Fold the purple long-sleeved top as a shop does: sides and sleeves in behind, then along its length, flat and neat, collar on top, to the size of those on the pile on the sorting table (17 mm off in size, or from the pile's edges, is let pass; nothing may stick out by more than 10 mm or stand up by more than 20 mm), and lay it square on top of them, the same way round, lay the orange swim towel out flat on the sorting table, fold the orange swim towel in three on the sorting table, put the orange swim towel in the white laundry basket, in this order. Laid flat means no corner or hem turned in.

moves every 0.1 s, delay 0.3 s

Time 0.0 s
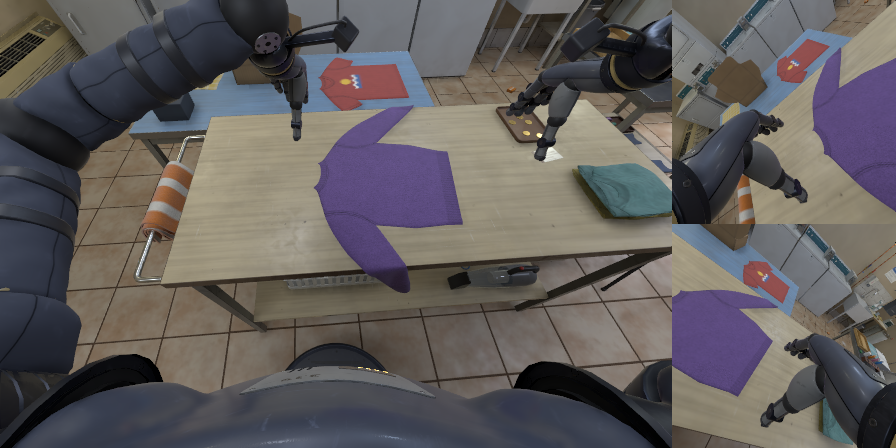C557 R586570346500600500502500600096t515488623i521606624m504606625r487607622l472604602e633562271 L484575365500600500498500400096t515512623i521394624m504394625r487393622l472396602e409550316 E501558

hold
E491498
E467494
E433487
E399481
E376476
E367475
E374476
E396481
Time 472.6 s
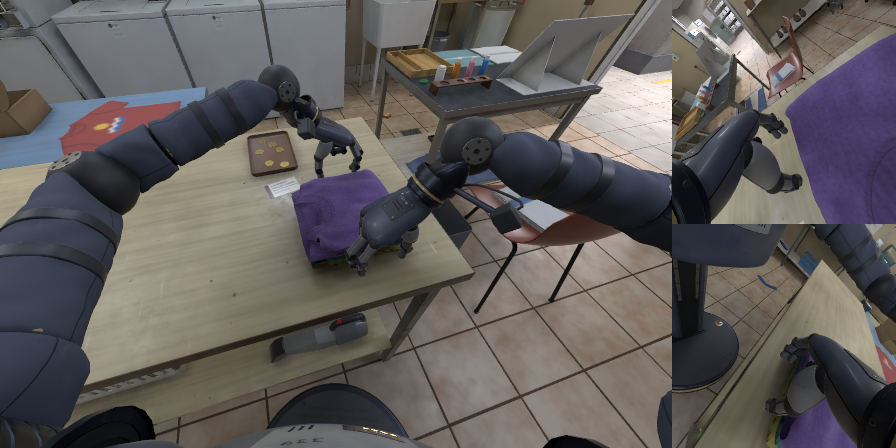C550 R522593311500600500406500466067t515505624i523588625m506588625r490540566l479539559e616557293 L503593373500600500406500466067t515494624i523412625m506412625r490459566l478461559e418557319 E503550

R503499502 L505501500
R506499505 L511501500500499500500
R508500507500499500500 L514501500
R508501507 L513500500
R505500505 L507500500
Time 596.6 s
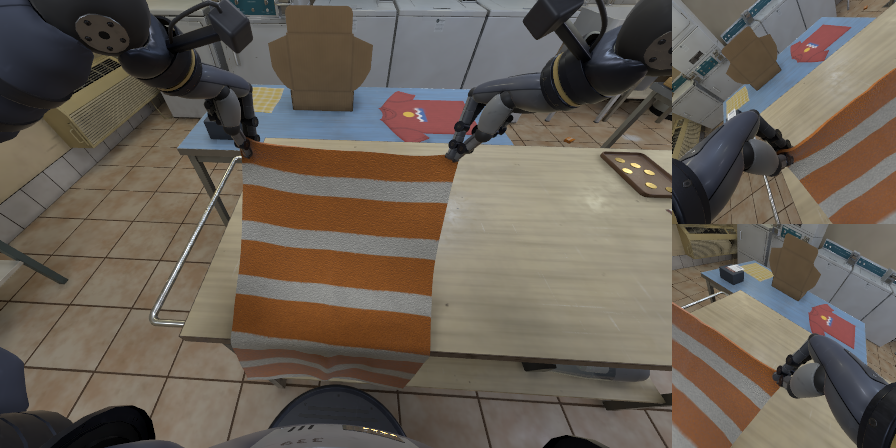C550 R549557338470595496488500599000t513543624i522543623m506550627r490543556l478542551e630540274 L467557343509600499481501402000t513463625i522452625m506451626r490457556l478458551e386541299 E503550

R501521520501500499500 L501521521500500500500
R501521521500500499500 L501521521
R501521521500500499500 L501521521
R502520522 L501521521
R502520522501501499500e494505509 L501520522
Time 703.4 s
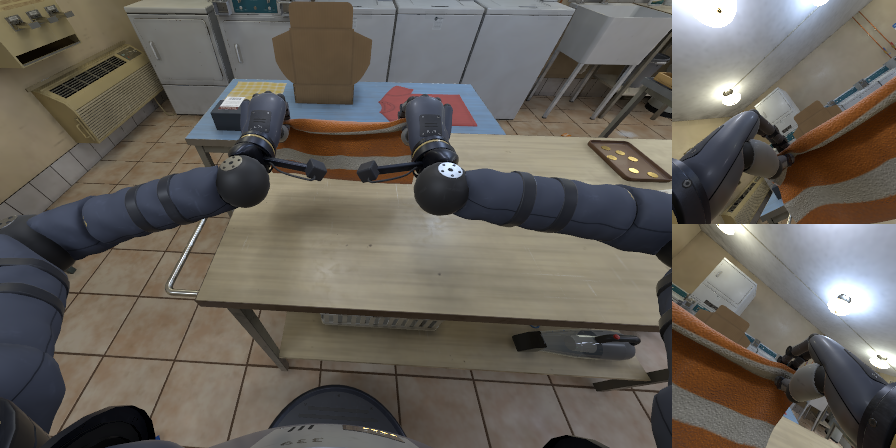C550 R538564372505557582503418557003t515540623i525557626m503558625r490543556l478542551e613558296 L476564376505558582497582443003t515463624i518444626m506445626r490457556l478459551e395572303 E503550

L497498497 B478499542
R498498498 B474499553
B469498561
L499499499 B465498568
R499499499 L499499499501499500500 B462497573
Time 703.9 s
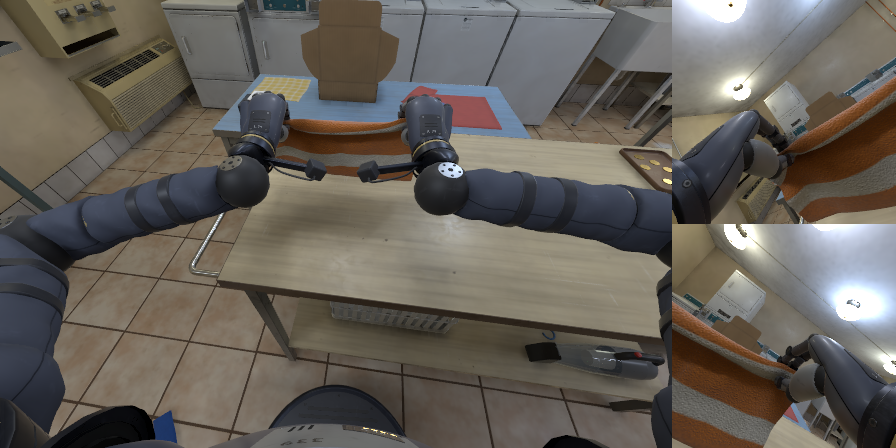C550 R537564372504557582503418557003t515540623i525557626m503557625r490543556l478542551e614558295 L476564376505558582496582443003t515463624i518445626m506445626r490457556l478459551e396572306 E503550

L499498498 B461497577
B460497579
B460497578
B461497576
B463497572
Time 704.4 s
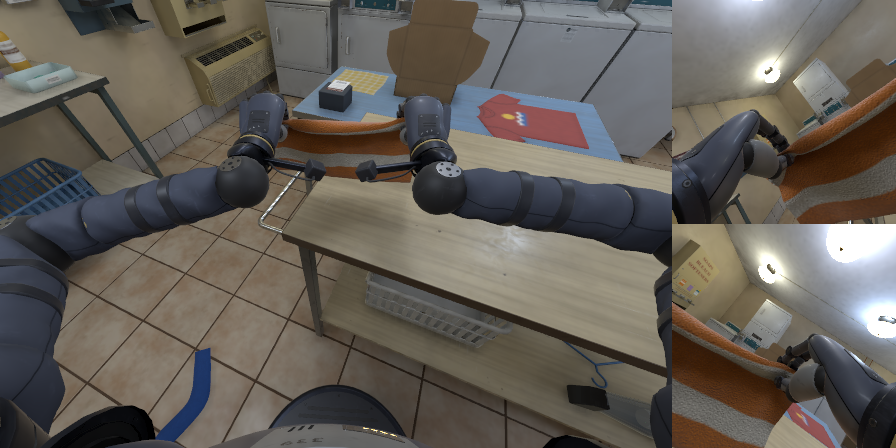C550 R537564372505557582503418557002t516540623i525557626m503557625r490543556l478542551e615558295 L475564376504557582497582443004t514463624i518445626m506445626r490457556l478459551e397572308 E503550

B466498566
L501500500 B470498558
R502500500i495481492 B474498550
B479499540
R502500500 L501500501 B485499527
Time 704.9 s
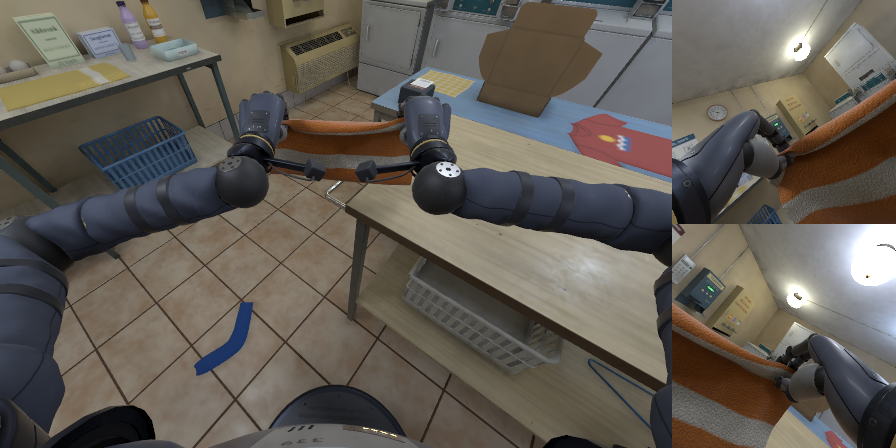C550 R537564373505557582503418557002t517540623i525557626m503557625r490543556l478542551e615558296 L475564376504557582497582443004t514464624i517445625m506445626r490457556l478459551e397572307 E503550

L502500501 B492499516
R503501501 L503501502 B497499505
L502501502 B496499493
B490500480
B484500467
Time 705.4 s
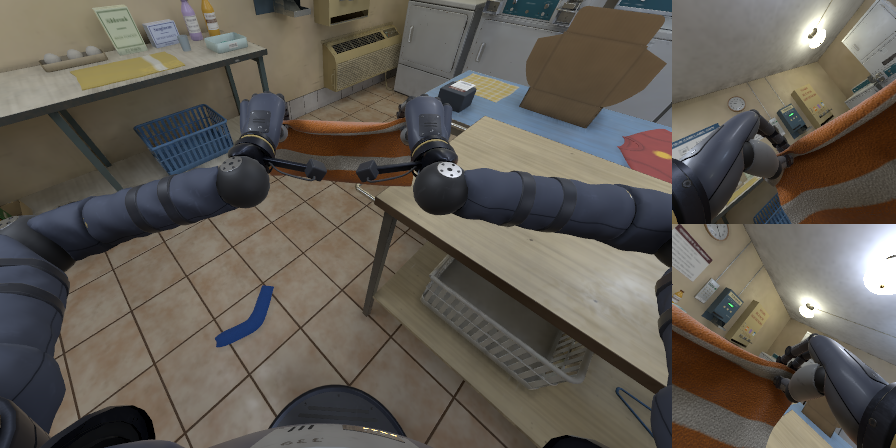C550 R537564372505557582503418557002t517539623i527557626m503557625r490543556l478542551e613558297 L476564376504557582497582443004t513464624i517446625m506445626r490457556l478459551e395572303 E503550

R502497496 L501497496 B478500455
L502498498500500500500 B473501445
R502500499 B468501434
L501499499 B465502426
B462503420
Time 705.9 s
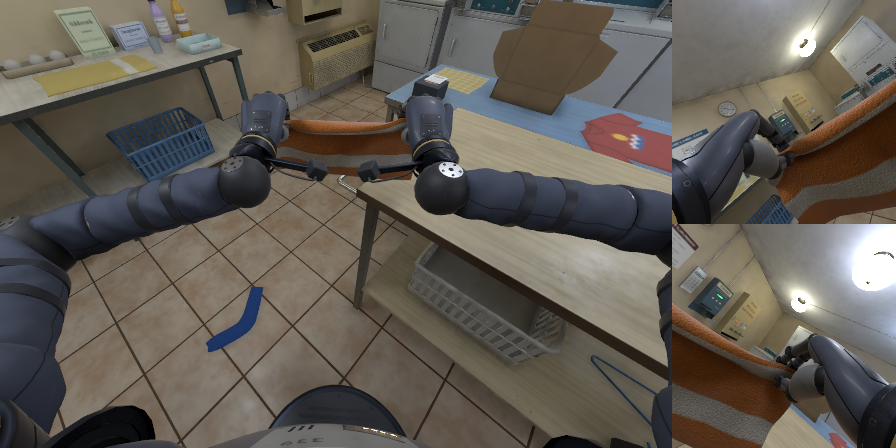C550 R538564372505557582503418557002t517539623i527557626m503557625r490543556l478542551e612558299 L476564376504557582497582443004t513464624i517446625m506445626r490457556l478459551e394572303 E503550

L501498498 B460503417
R501499499500501500500 L501499499 B459503417
R500499499 B460503417
B461503419
B462503424
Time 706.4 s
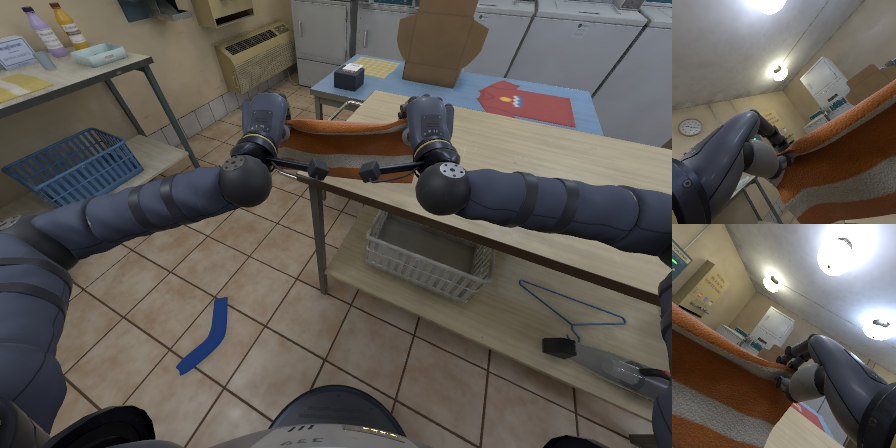C550 R538564372505557582503418557002t517539623i527557626m503557625r490543556l478542551e611558301 L476564376504557582497582443004t514464624i517445625m506445626r490457556l478459551e393572303 E503550

B465503431
B469503439
R498500501 L498500500 B474502449
B480502461
L497501501 B486501473
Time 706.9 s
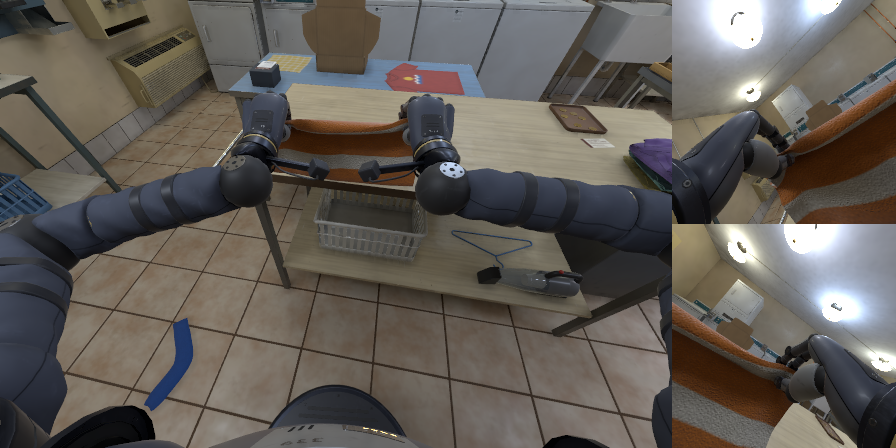C550 R538564372505557582504418557002t516539623i527556626m503557625r490543556l478542551e613558296 L477564376504557582497582443004t515464624i517445625m506445626r490457556l478459551e395572304 E503550

B491501485
R498500501 L497500501
hold
hold
hold
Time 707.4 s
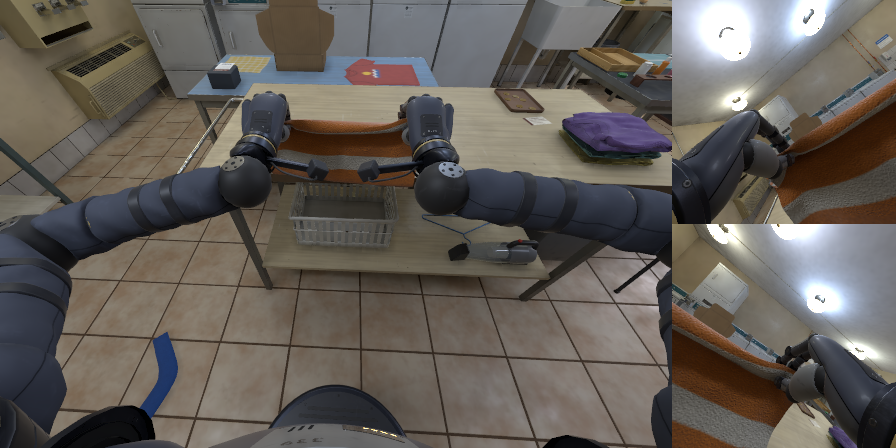C550 R538564372505557582504418557002t516539623i527556626m503557625r490543556l478542551e613558296 L476564376504557582497582443003t515464624i517445625m506446626r490457556l478459551e395572304 E503550

hold
hold
hold
hold
L500500500 B500500500
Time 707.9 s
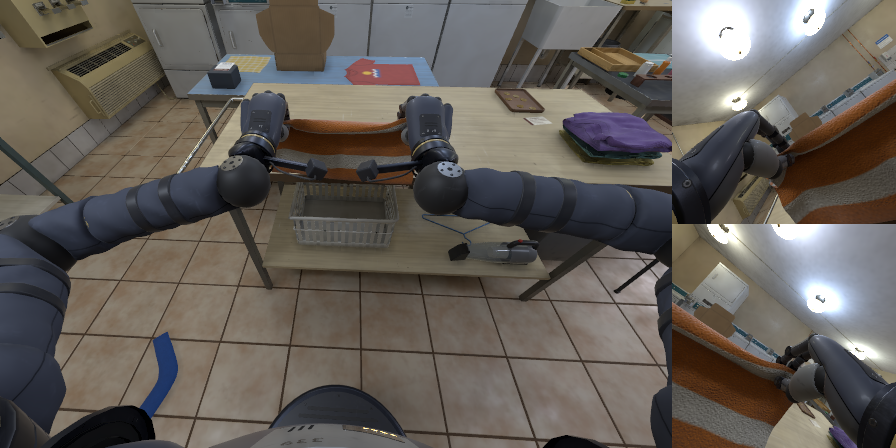C550 R538564372505557582504418557002t516539623i527556626m503557625r490543556l478542551e613558296 L476564376504557582497582443003t515464624i517445625m506446626r490457556l478459551e395572303 E503550

hold
hold
hold
hold
hold
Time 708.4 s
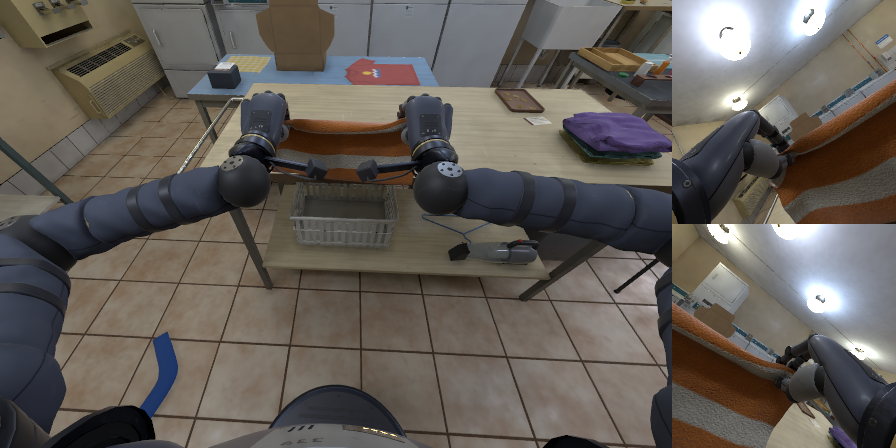C550 R538564372505557582504418557002t516539623i527556626m503557625r490543556l478542551e613558296 L476564376504557582497582443003t515464624i517445625m506446626r490457556l478459551e395572303 E503550

R500501500 L500501500
R500504500e500504500 L500504500e500504500
R500508500e500508500 L500507499e500508500
R500511500e500512500 L500511500e500512500
R500513500e500514500 L500513500e500514500
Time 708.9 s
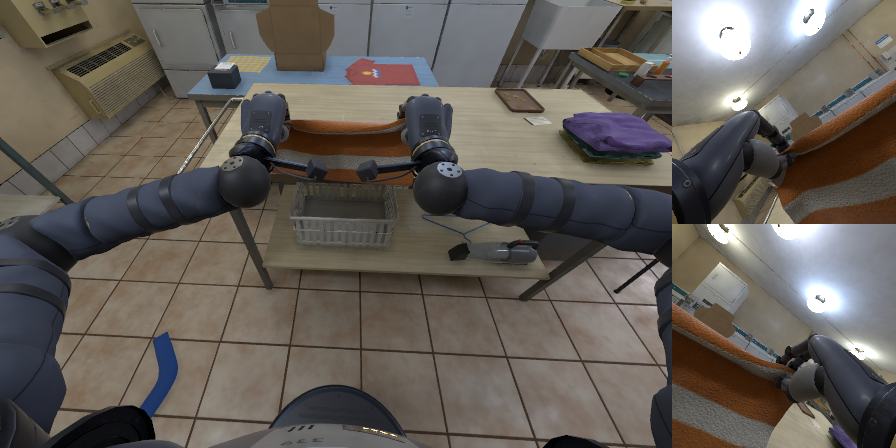C550 R538564372505557582504418557002t516539623i527556626m503557625r490543556l478542551e613558296 L476564376504557582497582443003t515464624i517445625m506446626r490457556l478459551e395572303 E503550

R500517499e500517500 L500517500e499517500
R500520499e500520500 L499520499e499520500
R500522500e500523500 L499523500e499523499
R500525500e500524499 L500525500e500524499
R500524500e500523499 L500524500e500522499
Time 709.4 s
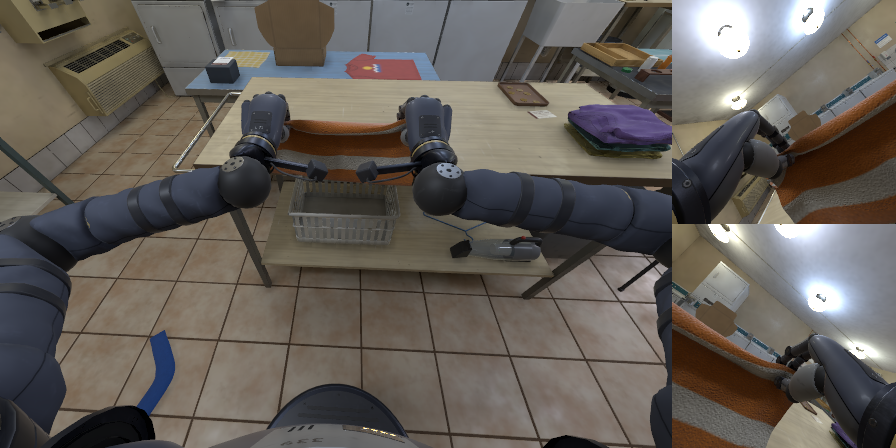C550 R538564372505557582504418557002t516539623i527556626m503557625r490543556l478542551e613558296 L476564376504557582497582443003t515464624i517445625m506446626r490457556l478459551e395571303 E503550

R501521499e500520500 L500521500e500520499
R500517499e500518500 L499517500e500518500
R500518500e500518500 L500518499e500519500
R500518500e500518500 L500518499e500519500
R500518500e500518500 L500518500e500519500
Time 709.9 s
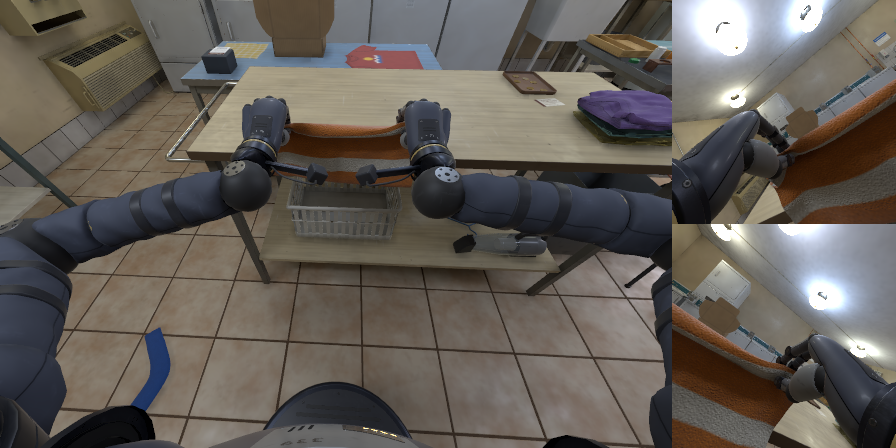C550 R538566372505557582504418557002t516539623i527556626m503557625r490543556l478542551e613559296 L476566376504557582497582443003t515464624i517445625m506446626r490457556l478459551e395572303 E503550

R500519499e500519500 L500518500e500519500
R500519500e500520500 L500519500e500519500
R500519500e500519500 L500519500e499519500
R501519500e501519500 L499519500e499519500
R500521499e501521500 L499520499e499521500
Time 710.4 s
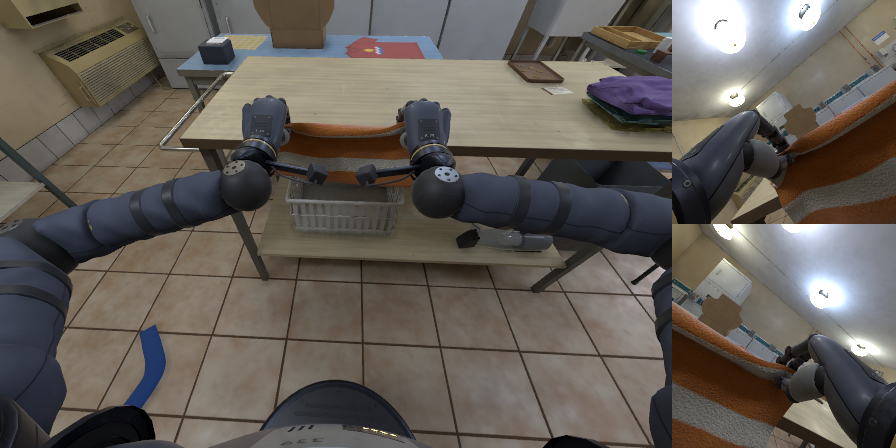C550 R538566372505557582504418557002t516539623i527556626m503557625r490543556l478542551e613559296 L476566376504557582497582443003t515464624i517445625m506446626r490457556l478459551e395572303 E503550

R500522499e500523500 L500522499e500523500
R500521500e500522500 L500521500e500523500
R501521500e500522500 L500522500e500522500
R501521500e500522500 L500521500e500522500
R500522500e500523500 L500522500e500522499
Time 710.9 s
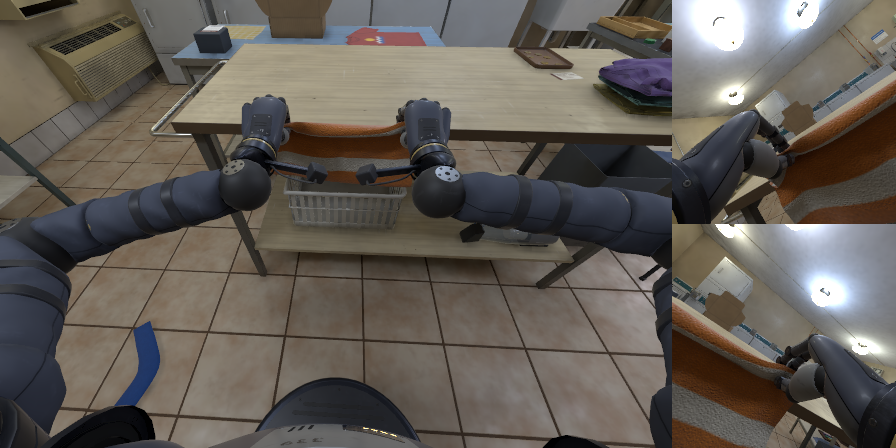C550 R538566372505557582504418557002t516539623i527556626m503557625r490543556l478542551e613558296 L476566376504557582497582443003t515464624i517445625m506446626r490457556l478459551e395572303 E503550

R500520500e500520500 L500520500e500520499
R500517499e500517500 L499517500e499518500
R500519499e500519500 L499519499e499520500
R500521500e500521500 L500521499e500521500
R500521500e500521500 L500521500e500520500
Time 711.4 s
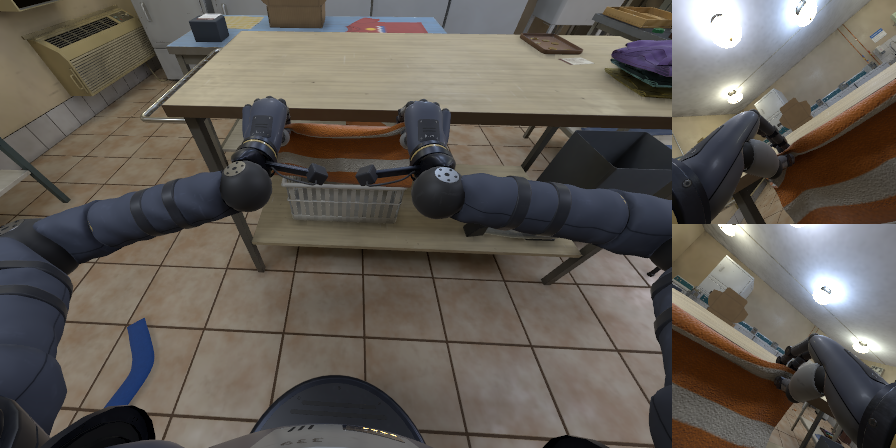C550 R538566372505557582504418557002t516539623i527556626m503557625r490543556l478542551e613560296 L476566376504557582497582443003t515464624i517445625m506446626r490457556l478459551e395574303 E503550

R500519500e500520500 L500519500e500520500
R500519499e500520500 L500519500e500520500
R501519500e500519500 L500519500e500520500
R501520500e501520500 L500520500e500520500
R500521500e500521500 L500521500e500521500
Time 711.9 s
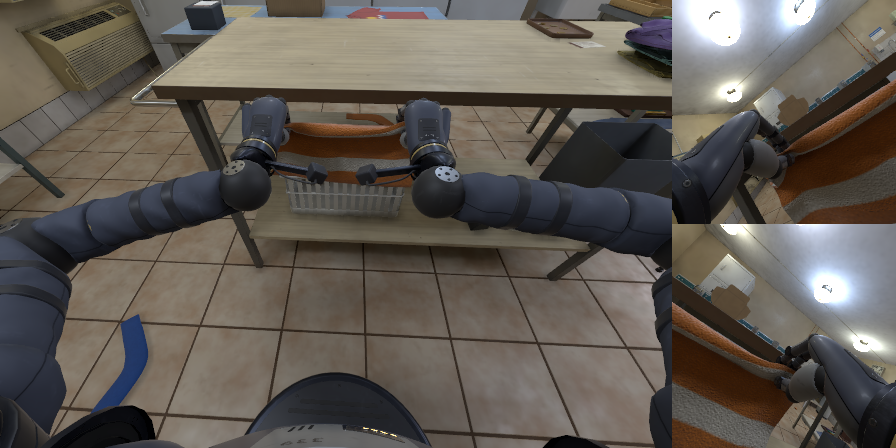C550 R538566372505557582504418557002t516539623i527556626m503557625r490543556l478542551e613559296 L476566376504557582497582443003t515464624i517445625m506446626r490457556l478459551e395572303 E503550

R500520500e500521500 L499520500e500521500
R500521500e500522500 L499521500e500522500
R500522500e500523500 L500522499e500523500
R500523499e500523500 L500523499e500523500
R500522499e500522500 L500522500e500522500
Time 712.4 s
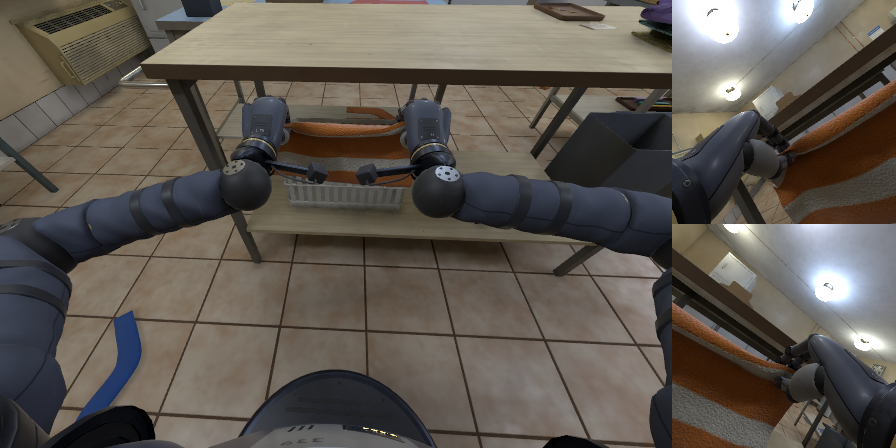C550 R538565372505557582504418557002t516539623i527556626m503557625r490543556l478542551e613558296 L476566376504557582497582443003t515464624i517445625m506446626r490457556l478459551e395572303 E503550

R500521500e500521500 L500521500e500521500
R501520500e500521500 L500520500e500521500
R501521500e500522500 L500521500e500522500
R500522500e500522500 L500522500e500522500
R500521500e500521500 L499520500e500521500
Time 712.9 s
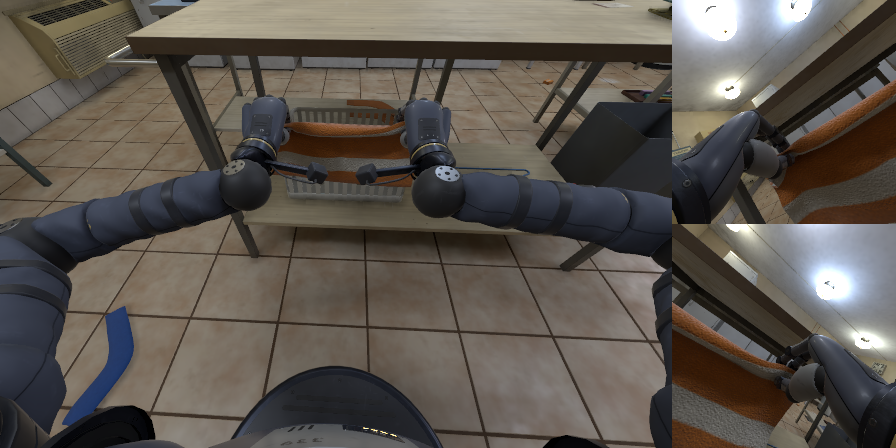C550 R538566372505557582504418557002t516539623i527556626m503557625r490543556l478542551e613558296 L476566376504557582497582443003t515464624i517445625m506446626r490457556l478459551e395572303 E503550

R500518499e500519500 L499518500e500520500
R500514499e500517500 L500514500e500518501
R500510500e500513500 L500511499e500513501
R500508500e500509500 L500508499e500509500
R500505500 L500505500e500505500
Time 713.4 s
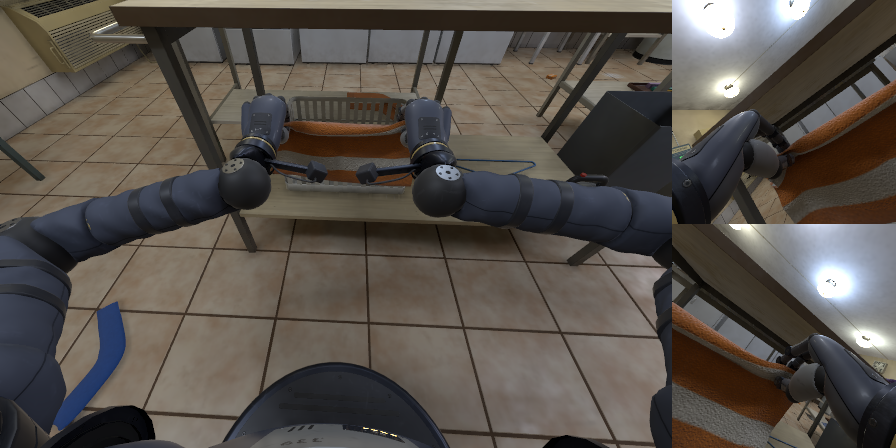C550 R538565372505557582504418557002t516539623i527556626m503557625r490543556l478542551e613558296 L476565376504557582497582443003t515464624i517445625m506446626r490457556l478459551e395572303 E503550

L500502500
hold
hold
hold
hold
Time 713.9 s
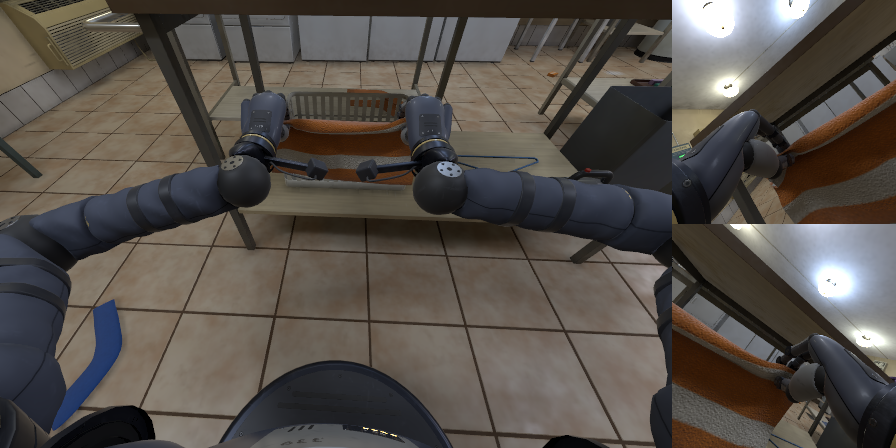C550 R538564372505557582504418557002t516539623i527556626m503557625r490543556l478542551e613559296 L476564376504557582497582443003t515464624i517445625m506446626r490457556l478459551e395572303 E503550

hold
B502500497
B512500487
R501500500 B526499472
L501502502 B541498456
R503502501 B551497445
L502501501 B557497440
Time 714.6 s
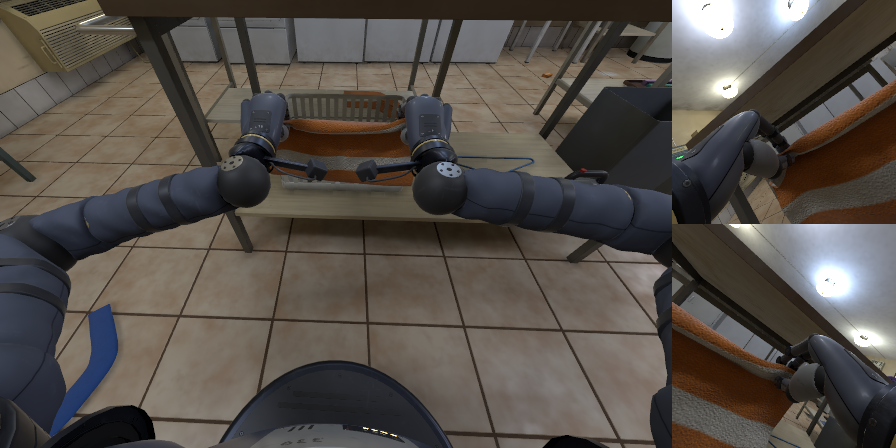C550 R538563372505557582504418557002t516539623i527556626m503557625r490543556l478542551e612559297 L476564376505557582497582443003t515464624i517445625m506446626r490457556l478459551e394572301 E503550

Rm502483491 B557497439
B553497443
B545498452
B532499467
R499498499 L498498499 B516499484
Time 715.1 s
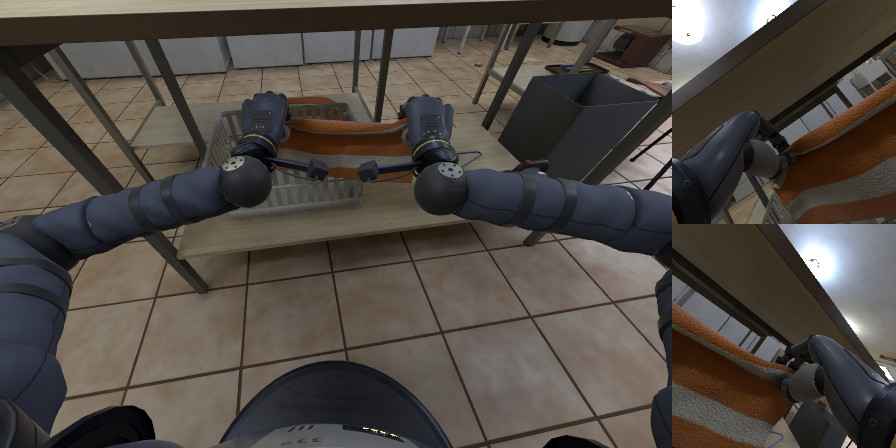C550 R538564372505557582504418557002t515539623i527556626m503557625r490543556l478542551e613559296 L476564376504557582497582443003t516464624i517445625m506446625r490457556l478459551e396572303 E503550

R498497498 L497498498 B509500501
B517500520
R499501501 B532501536
R499503503 L499502502 B546502550
L498501501 B554503559
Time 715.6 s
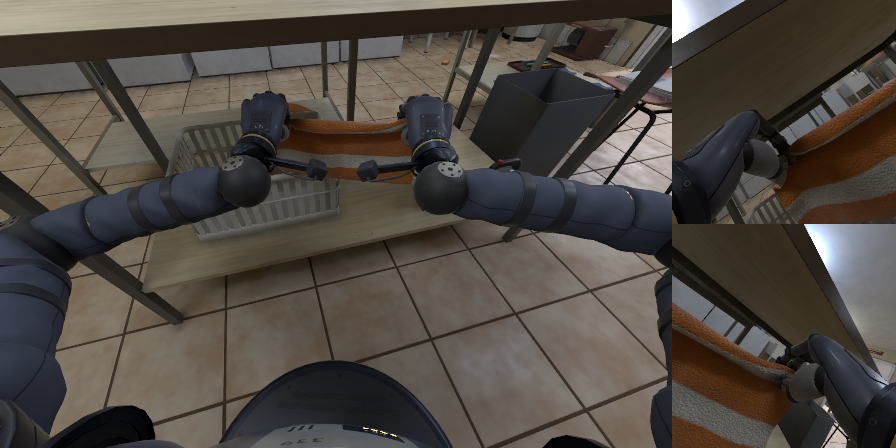C550 R538563372505557582504418557002t515539623i527556626m503557626r490543556l478542551e613559295 L476564376504557582497582443003t517464624i517445625m506446625r490457556l478459551e396572304 E503550

L498500500 B558503563
B556503560
R500500500 B549502553
Rt504532484 B538501542
B525501527
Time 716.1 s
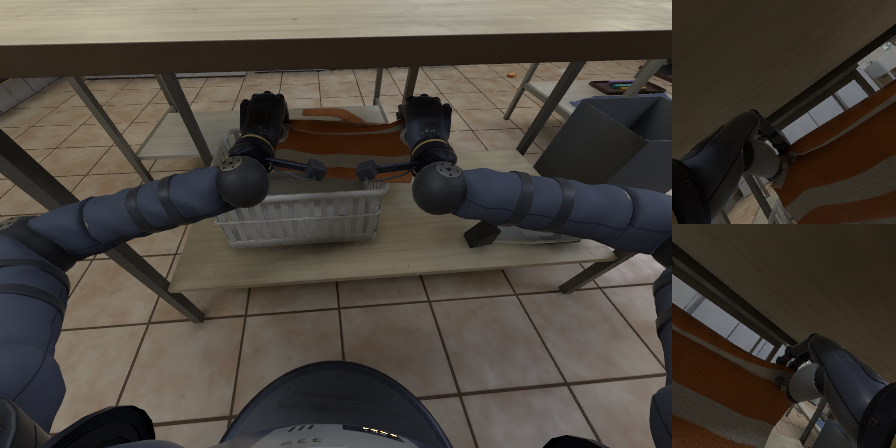C550 R537564372505557582504418557002t515539623i527556626m503557625r490543556l478542551e614559291 L476564376504557582497582443003t516464624i517446625m506446625r490457556l478459551e396572302 E503550

R501498498
R502498498 L501498499
hold
hold
hold
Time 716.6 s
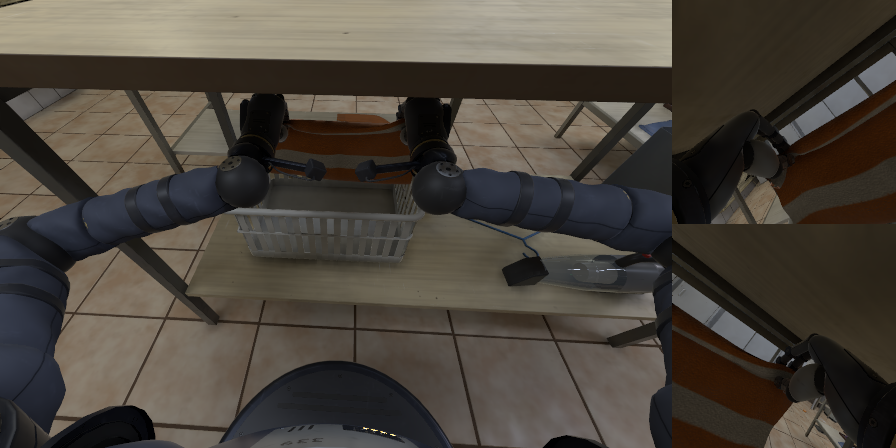C550 R537564372505558582504418557002t516539623i527556626m503557626r490543556l478542551e612559296 L476564376505558582497582443003t516464624i517446625m506446625r490457556l478459551e395572302 E503550

hold
hold
hold
hold
hold
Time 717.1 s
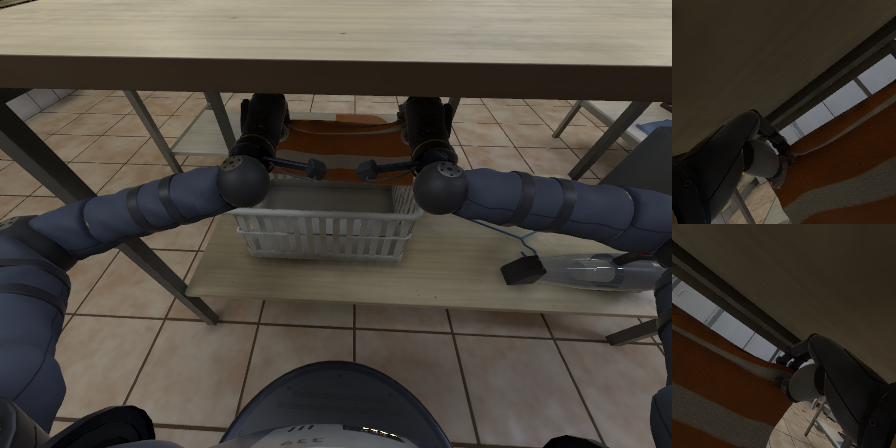C550 R538564372505557582504418557002t516539623i527556626m503557626r490543556l478542551e613559296 L476564376504557582497582443003t516464624i517446625m506446625r490457556l478459551e395572303 E503550

hold
hold
hold
hold
hold
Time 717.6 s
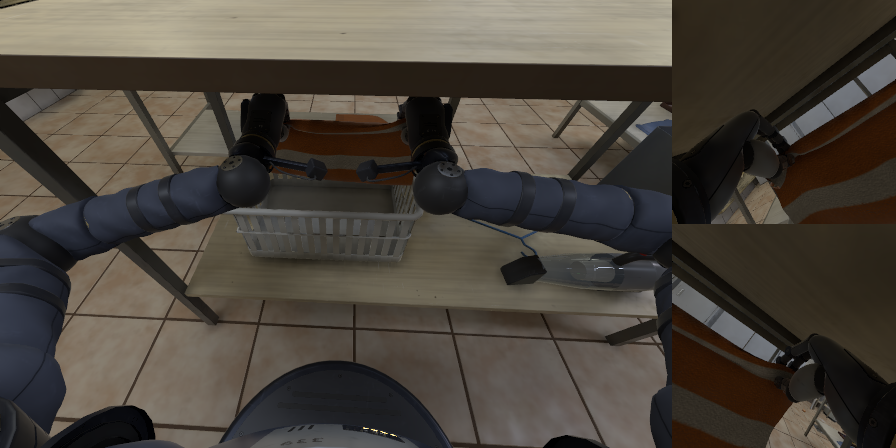C550 R538564372505557582504418557002t516539623i527556626m503557626r490543556l478542551e613559296 L476564376505557582497582443003t516464624i517446625m506446625r490457556l478459551e395572303 E503550

hold
hold
hold
hold
hold
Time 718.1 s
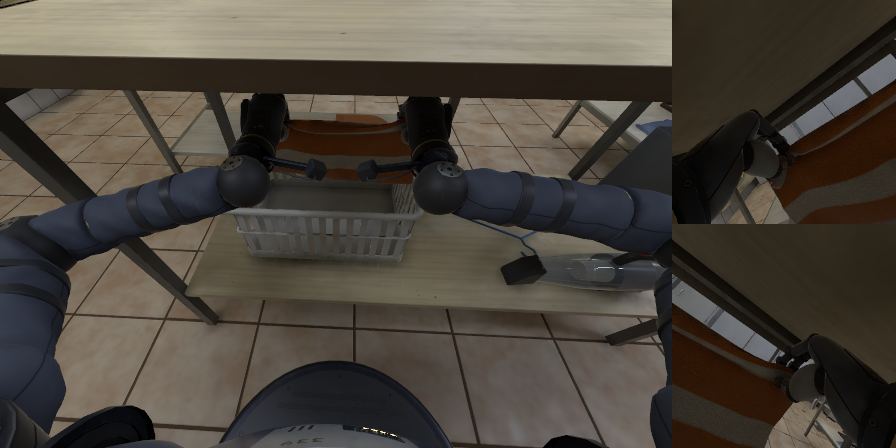C550 R538564372505557582504418557002t516539623i527556626m503557626r490543556l478542551e613559296 L476564376505557582497582443003t516464624i517446625m506446625r490457556l478459551e395572303 E503550

R499500501 L499500501
R495500506 L494500506
R489500513499500500500 L489500513499500500500
R484500521498499500500 L484500521498500500500
R482500526497499500500 L482500526497500500500
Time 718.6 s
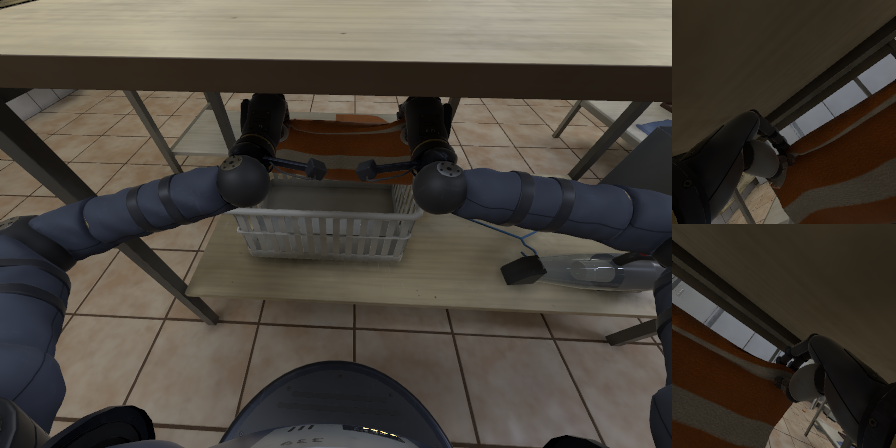C550 R537564373505557582504418557002t516539623i527556626m503557626r490543556l478542551e612559296 L476564376505557582497582443003t516464624i517446625m506446625r490457556l478459551e395572303 E503550

R484500528497500500500e480495515 L483500528497500500500
R487501529497500500500e481496513 L486501529497499500500
R490504531495499501500e483495511 L490504530495499500500
R494508532492499501500 L493507532492500500500t504464482
R496512532491500501500 L495512532491500500500e509491510
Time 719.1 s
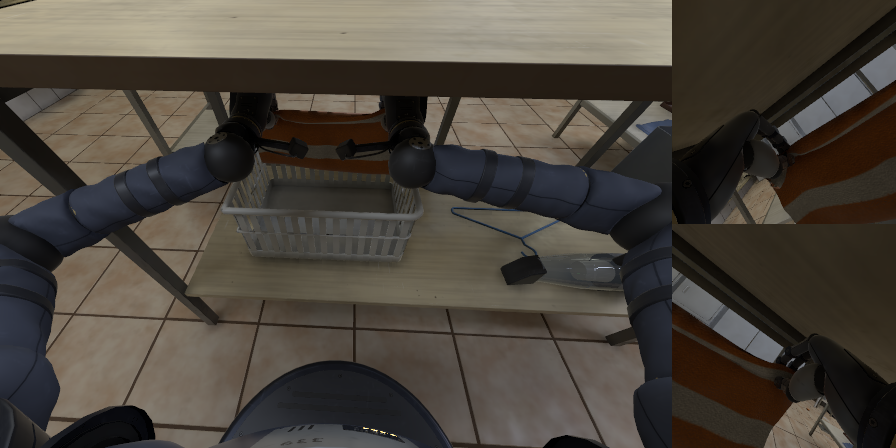C550 R530564384505561579503421561002t516539623i527556626m503557626r490543556l478542551e604558303 L468564387504561579497580439003t516464624i517446625m506446625r490457556l478459551e392570301 E503550

R497515531490500501500 L497516531490500500500
R499519527489500500500 L499520526489500501500
R500522522489500500500 L500522521489500501500
R501526518488500501500 L500526518488500501500
R502529516488500501500 L501529516488500500500
